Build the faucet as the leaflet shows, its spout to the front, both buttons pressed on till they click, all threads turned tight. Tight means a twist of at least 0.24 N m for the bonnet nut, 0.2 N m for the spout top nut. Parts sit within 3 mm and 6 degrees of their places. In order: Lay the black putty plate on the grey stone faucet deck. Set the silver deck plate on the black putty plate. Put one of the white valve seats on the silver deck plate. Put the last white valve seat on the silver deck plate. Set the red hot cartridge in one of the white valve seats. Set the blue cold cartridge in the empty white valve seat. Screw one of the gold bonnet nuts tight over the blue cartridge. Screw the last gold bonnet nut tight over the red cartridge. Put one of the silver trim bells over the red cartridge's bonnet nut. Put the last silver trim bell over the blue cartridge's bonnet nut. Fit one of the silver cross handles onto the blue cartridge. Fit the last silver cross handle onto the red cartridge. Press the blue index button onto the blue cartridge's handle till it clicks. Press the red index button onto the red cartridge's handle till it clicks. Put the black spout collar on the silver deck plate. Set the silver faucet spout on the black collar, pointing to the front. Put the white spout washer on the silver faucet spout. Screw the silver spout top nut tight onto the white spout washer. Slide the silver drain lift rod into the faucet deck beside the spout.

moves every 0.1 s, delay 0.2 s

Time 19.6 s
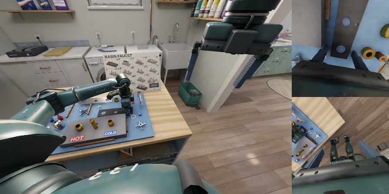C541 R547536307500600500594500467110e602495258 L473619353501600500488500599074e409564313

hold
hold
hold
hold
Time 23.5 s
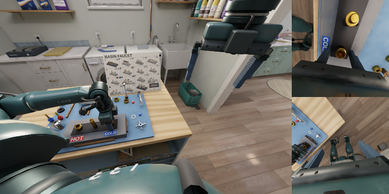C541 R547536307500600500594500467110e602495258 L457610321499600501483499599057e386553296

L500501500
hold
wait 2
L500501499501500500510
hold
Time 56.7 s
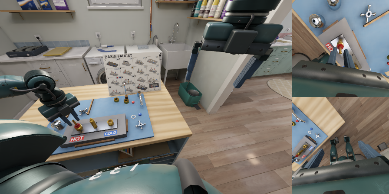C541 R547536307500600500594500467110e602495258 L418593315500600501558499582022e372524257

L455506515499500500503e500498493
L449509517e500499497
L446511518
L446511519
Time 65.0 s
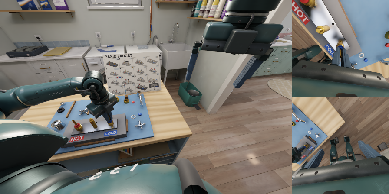C541 R547535307500600500594500467110e602495258 L456599321500600500558500582007e385550296

hold
hold
L500500500499500500515
hold
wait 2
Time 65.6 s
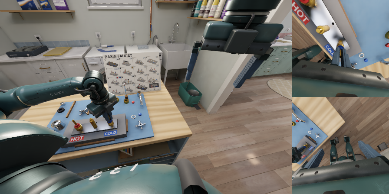C541 R547535307500600500594500467110e602495258 L456599321500600500558500582012e385551296

hold
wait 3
L500492500
L500483500500499500500
L501474503500495500500
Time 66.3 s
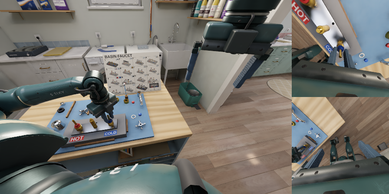C541 R547535307500600500594500467110e602495258 L456599321500600499558501582022e385551296

L502469507500489500529
L503477515500479500500
L505490522500469500500e512500514
L506501527500461500500
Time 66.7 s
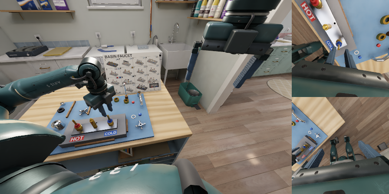C541 R547535307500600500594500467110e602495258 L457587323500600500547500588032e387549298

L506508529500457501500
L506511529500457501500
L506512530501457500500
L506512530501456500500
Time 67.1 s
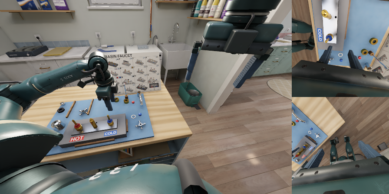C541 R547535307500600500594500467110e602495258 L459588335500600499489501599051e392551304

L506512530501456500500
L507511529501457500500
L507511530501456500500
L506511529500457500500
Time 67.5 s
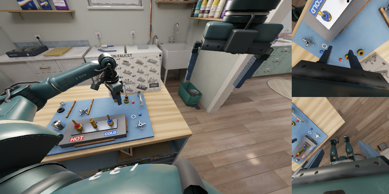C541 R547535307500600500594500467110e602495258 L462593349501600500430501571051e399555309

L506512530500457500500
L507512530501457500500
L507511529501457501500
L505509525501463501500
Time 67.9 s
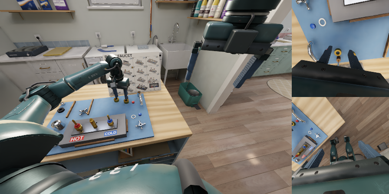C541 R547535307500600500594500467110e602495258 L465598362501600499401501513051e407558314

L504508519501471500500
L502508512501482500500
L501508506501492500500
L500506502
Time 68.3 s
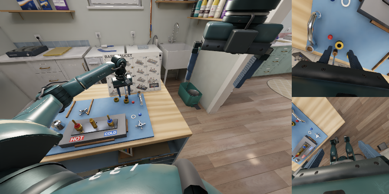C541 R547535307500600500594500467110e602495258 L467602372501600500407501462051e415561318

L500502500500499500500
hold
hold
hold
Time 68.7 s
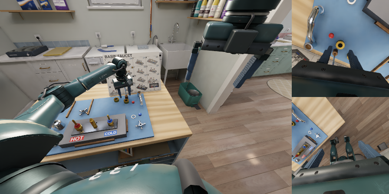C541 R547535307500600500594500467110e602495258 L467604373501600500409501458051e416562319

L500507500
L500515500
L500523500
L500526500
L501523500
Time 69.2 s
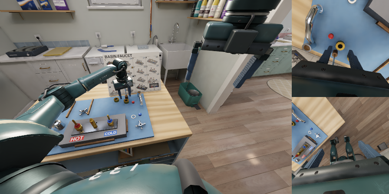C541 R547535307500600500594500467110e602495258 L467608373501600500409501458051e416563318

L500518500
L500509500
hold
L500500500
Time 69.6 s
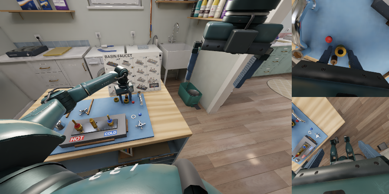C541 R547535307500600500594500467110e602495258 L468617373501600500409501458051e417566317

L500500500500500500476
hold
hold
hold
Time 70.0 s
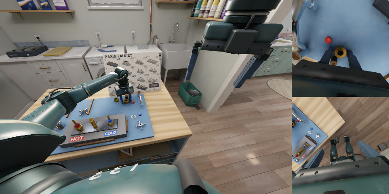C541 R547535307500600500594500467110e602495258 L468618373501600500409501458042e417566317

hold
hold
hold
L500500500500500500490
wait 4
L500493499
L499486497500499500500
L497480488500493500500
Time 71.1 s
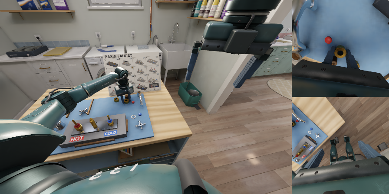C541 R547535307500600500594500467110e602495258 L468618373501600500409501458035e417566317

L495476476500486500500
L492472464500480500500
L490471455499476500500
L490471453499474500500
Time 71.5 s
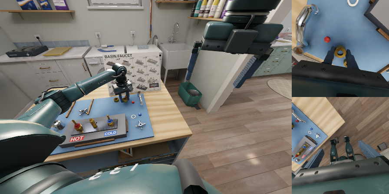C541 R547535307500600500594500467110e602495258 L466610367501600501414501448035e412564315

L490471452499473500500
L490470451499473500500e473478484
L490471452499474500500e474474484
L491471454499474500500
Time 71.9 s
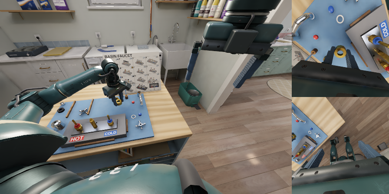C541 R547535307500600500594500467110e602495258 L462597347501600501440501420035e399560308

L492475458499477500500
L493487468499482499500
L495499477499487499500
L498508488499493500500
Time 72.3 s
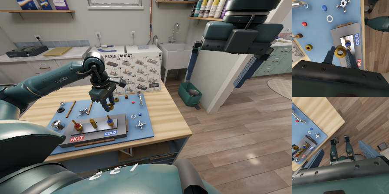C541 R547535307500600500594500467110e602495258 L458585327500600501474501404035e390551301

L500512496499497500500
L500508499
hold
L500500500
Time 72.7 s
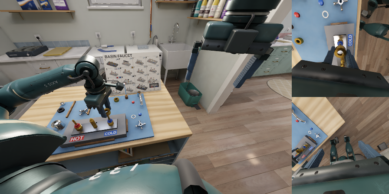C541 R547535307500600500594500467110e602495258 L456587321500600500486500401035e387550298

hold
hold
L500506500
L500513500
L499522500
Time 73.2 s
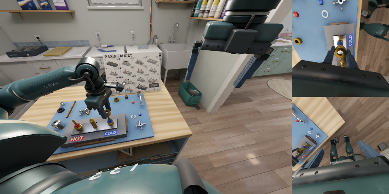C541 R547535307500600500594500467110e602495258 L456588321501600500486500401035e386550297

L500527501
L500524501
L500517500
L500512499
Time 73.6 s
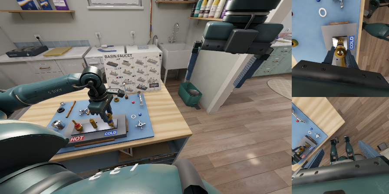C541 R547535307500600500594500467110e602495258 L456597321501600499486500401035e386552296

L500509500
L500504500
L500501500
hold
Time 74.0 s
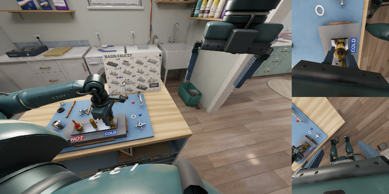C541 R547535307500600500594500467110e602495258 L456603321501600500486500401035e385553295

hold
L500501500500512500500
L500501500500526500500
L500501500500538500500
L500501500500547500500
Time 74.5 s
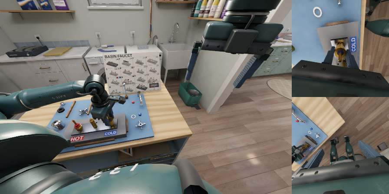C541 R547535307500600500594500467110e601495258 L456603321501600500474500403035e385553295

L500501500500551500500
L500501500500552500500
L500501500500552500500
L500501500500552500500
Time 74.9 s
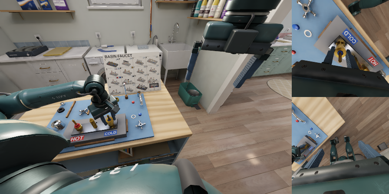C541 R547535307500600500594500467110e602495258 L456603321500600500418500442035e385553295

L500501500500552500500
L500501500500552500500
L500501500500552500500e499496500
L500501500500552500500
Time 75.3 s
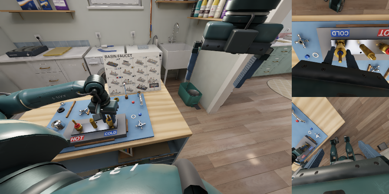C541 R547535307500600500594500467110e602495258 L456603321500600500401500517035e385553295

L500501500500553500500
L500501500500552500500
L500501500499551500500
L500501500499552500500
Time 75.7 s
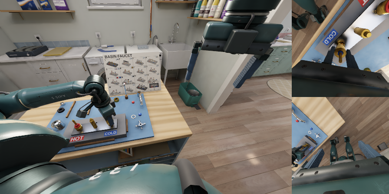C541 R547535307500600500594500467110e602495258 L456603321500600500442500582035e385552295

L500501500500552500500
L500501500500552500500
L500500500499551500500
L499500500499551500500
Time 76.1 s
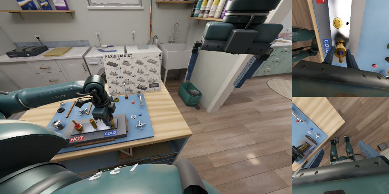C541 R547535307500600500594500467110e602495258 L456603321500600500517500599035e385552295

L500500500500551500500
L500500500500552500500
L500500500499552500500
L500500500500552500500
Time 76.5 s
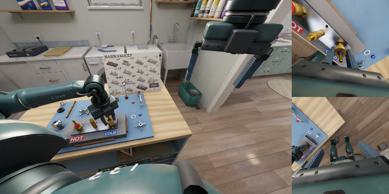C541 R547535307500600500594500467110e601495258 L456603321501600500581499559035e385551295

L500500500500552500500e500496501
L500500500500551501500
L500500500500551500500
L500500500500550500500
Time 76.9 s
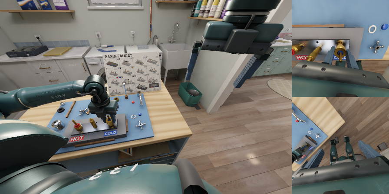C541 R547535307500600500594500467110e602495258 L456603321501600500599499484035e385551295

L500500500500541501500
L500500500500531500500
L500500500500517500500
hold
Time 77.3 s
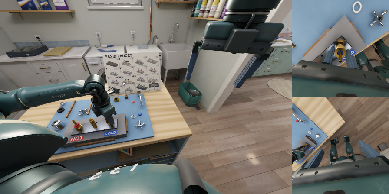C541 R547535307500600500594500467110e601495258 L456603321501600500571500430035e385550295

hold
L500500500500500500510
L500500500500500500509
hold
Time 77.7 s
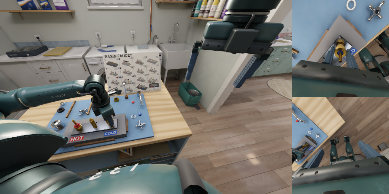C541 R547535307500600500594500467110e601495258 L456603321501600500560500420035e385550295

hold
L500500500500498500500
L500500500500488500500
L500500500500475500500
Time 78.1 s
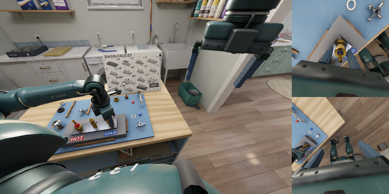C541 R547535307500600500594500467110e601495258 L456603321501600500560500420044e385550295

L500500500500462500500
L500500500500453500500
L500500500500449500500
L500500500500448500500
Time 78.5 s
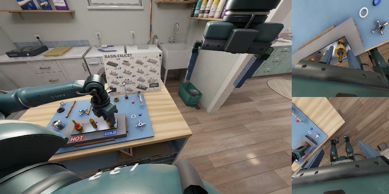C541 R547535307500600500594500467110e601495258 L456603321501600500589499454044e385551295

L500500500500448500500
L500500500500447500500
L500500500500448500500
L500500500500448500500e500499500
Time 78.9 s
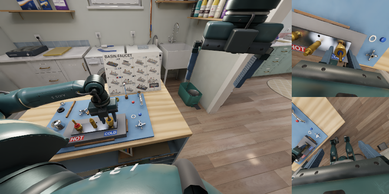C541 R547535307500600500594500467110e601495258 L456603321501600500595499531044e385551295

L500500500500447500500
L500500500500447500500
L500501500500447500500
L500500500500448500500
